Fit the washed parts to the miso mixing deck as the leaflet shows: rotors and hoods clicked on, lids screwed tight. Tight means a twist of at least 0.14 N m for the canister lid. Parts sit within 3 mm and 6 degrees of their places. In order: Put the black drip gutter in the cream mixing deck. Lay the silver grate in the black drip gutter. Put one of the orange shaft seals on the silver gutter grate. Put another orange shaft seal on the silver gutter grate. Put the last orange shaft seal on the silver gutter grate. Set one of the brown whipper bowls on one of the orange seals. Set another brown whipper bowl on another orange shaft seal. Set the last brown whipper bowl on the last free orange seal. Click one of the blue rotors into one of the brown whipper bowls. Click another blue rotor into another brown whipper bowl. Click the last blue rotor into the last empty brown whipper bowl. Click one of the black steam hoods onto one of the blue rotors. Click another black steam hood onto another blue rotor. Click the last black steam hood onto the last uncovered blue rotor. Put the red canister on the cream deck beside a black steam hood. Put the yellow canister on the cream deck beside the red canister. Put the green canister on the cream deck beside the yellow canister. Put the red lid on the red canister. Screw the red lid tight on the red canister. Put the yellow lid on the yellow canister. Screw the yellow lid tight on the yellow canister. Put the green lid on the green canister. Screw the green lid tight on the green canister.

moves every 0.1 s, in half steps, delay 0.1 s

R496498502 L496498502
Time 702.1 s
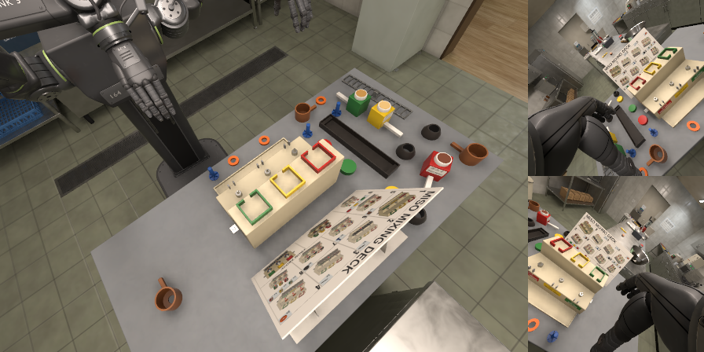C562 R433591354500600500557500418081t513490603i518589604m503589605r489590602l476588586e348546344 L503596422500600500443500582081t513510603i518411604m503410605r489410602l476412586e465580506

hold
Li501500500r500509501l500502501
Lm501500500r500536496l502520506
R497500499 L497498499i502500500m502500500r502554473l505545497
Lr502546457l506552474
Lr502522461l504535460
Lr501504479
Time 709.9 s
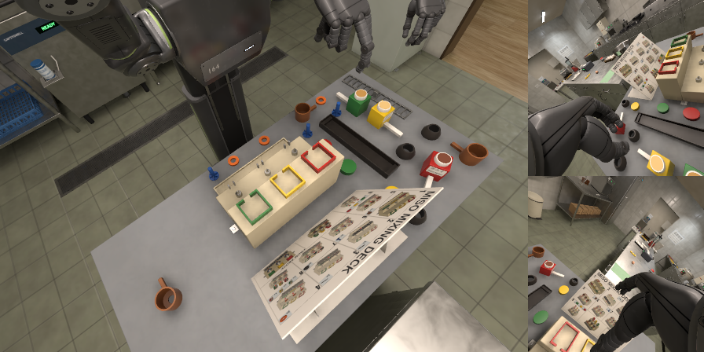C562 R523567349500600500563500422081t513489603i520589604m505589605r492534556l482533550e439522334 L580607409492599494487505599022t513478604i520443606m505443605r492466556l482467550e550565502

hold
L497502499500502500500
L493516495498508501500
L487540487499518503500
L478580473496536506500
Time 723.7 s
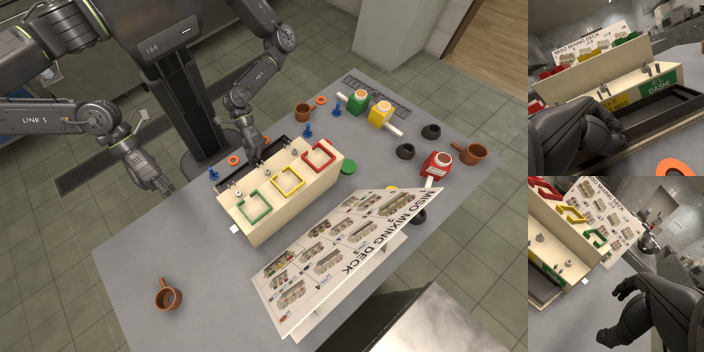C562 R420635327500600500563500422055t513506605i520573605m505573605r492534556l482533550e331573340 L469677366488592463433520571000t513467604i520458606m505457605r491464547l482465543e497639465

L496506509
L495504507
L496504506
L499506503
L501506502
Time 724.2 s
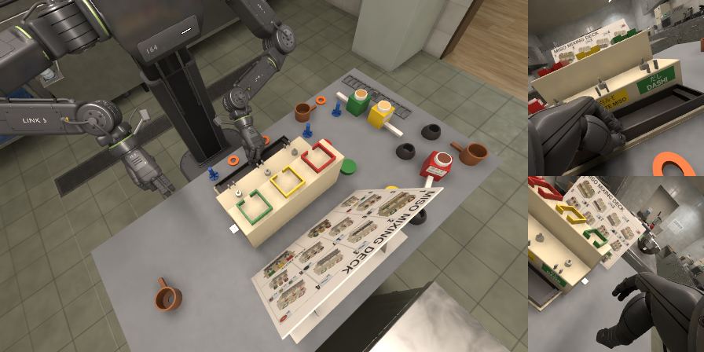C562 R420636327500600500563500422055t513506605i520573605m505573605r492534556l482533550e331573340 L469679367488592463433520571000t513467604i520458606m505457605r491464547l482465543e497640466

L501506502
hold
L501498502
hold
hold
hold
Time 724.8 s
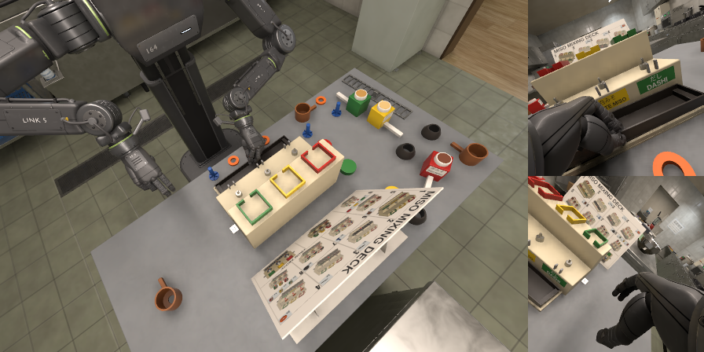C562 R420636327500600500563500422055t513506605i520573605m505573605r492534556l482533550e331573340 L469679367488592463433520571000t513467604i520458606m505457605r491464547l482465543e497640466

hold
L499500503
Lt506471485i494519491m499511494
Lt502487496i498508497m499505498
L499498503t500501500i500499500m501500500
Lm501499500
L499496503t501501499i499498500m501498499
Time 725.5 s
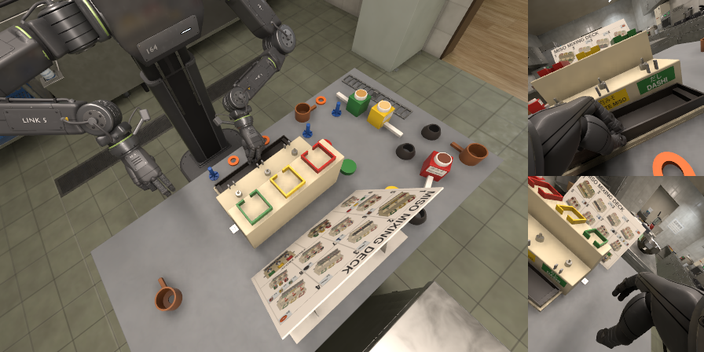C562 R420635327500600500563500422055t513506605i520573605m505573605r492534556l482533550e331573340 L469679367488592463433520571000t513468604i521458606m505457605r491464547l482465543e496640466

L499478503t501501499i500495501m500497499
L499458503t501503499i500494500m500495500
L501436502t500507500i500487500m500492501r500501504l501502502
L501426502t499506501i500493499m500493501r500501503l500502504
L501424502t499502501i500493499r500502504l500501503e519480484
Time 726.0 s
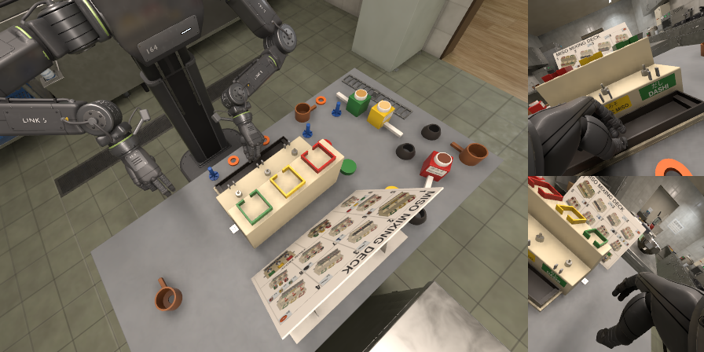C562 R420636327500600500563500422055t513506605i520573605m505573605r492534556l482533550e331573340 L469673367488592463433520571008t513473604i520453606m505451605r491465548l482466543e498639466

L499426503i500498500r500501504l500500502e520480481
L499440503r500501504l500500501
L499454503r500500504l500500501
L499472503r500500502l500500501
Ll501500501
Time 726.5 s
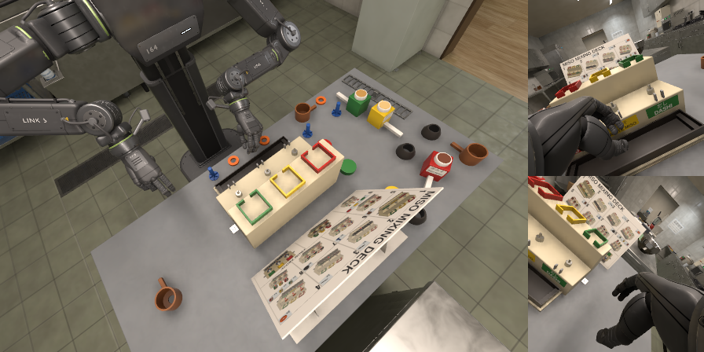C562 R420636327500600500563500422055t513506605i520573605m505573605r492534556l482533550e331573340 L469660367488592463433520571016t512475605i520446606m505447605r492467554l482467547e501636463

Ll501500501
Ll500500501
Ll500500502
hold
Lt500501500i500499500
Lt500506501i500492501m499505496
Lt500518502i498480502m499515483
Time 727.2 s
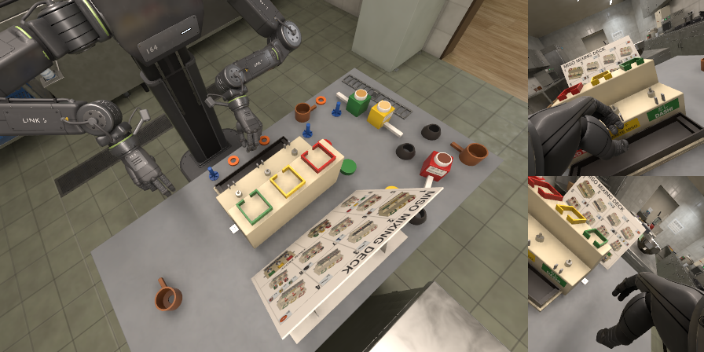C562 R420636327500600500563500422055t513506605i520573605m505573605r492534556l482533550e331573340 L469658367488592463433520571017t512475605i520446606m505447605r492466555l482467550e501635462

Lt500529500i496472500m499516469
Lt501530498i494473497m501512467
Lt500520497i495483496m501503477
Lm501501489
Lm500501495
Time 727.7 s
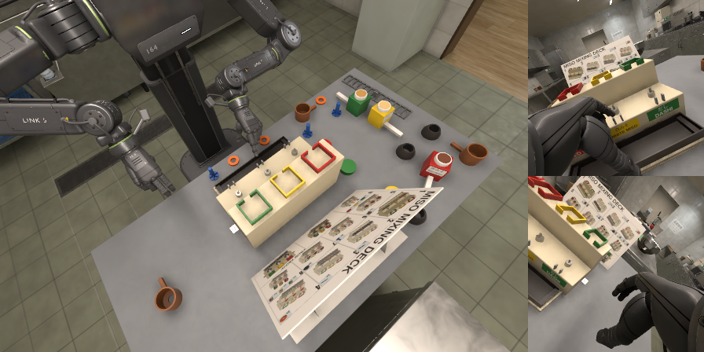C562 R420636327500600500563500422055t513506605i520573605m505573605r492534556l482533550e331573340 L469658367488592463433520571058t513508604i514412604m505464568r492466555l482467550e501635462

Lm500500496
L507496505t500495501i499504501m500499497
L521490514502500499500t500490501i499510501
L546478529505498497500t500488501i499511501
L581464551513498494500t500488500i500512500
